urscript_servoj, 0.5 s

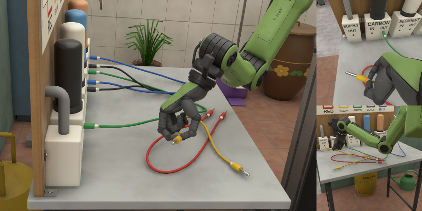R joints 22 13 98 -95 89, 589 -263 849, 37 40 -84, 19 -91 -36, 0, tips 17 36 106, 19 53 108, 6 45 62, -10 43 56. Torso joints 679. Base. Camera 1356 91 1317, -80 -43 -41, -51 85 9
servoj([0.3921, 0.2310, 1.7029, -1.6654, 1.5559])
rq_move(255)
set_thumb([0.017, 0.036, 0.106])
set_index([0.019, 0.053, 0.108])
set_middle([0.006, 0.045, 0.062])
set_ring([-0.010, 0.043, 0.056])
set_torso([0.679])
set_base([0.000, 0.000, 0.0000])

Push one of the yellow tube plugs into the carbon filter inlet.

servoj([0.5904, 0.2797, 1.3993, -1.8193, 2.0010])
set_thumb([0.020, 0.053, 0.096])
set_index([0.022, 0.037, 0.097])
set_base([0.000, 0.000, 0.0001])
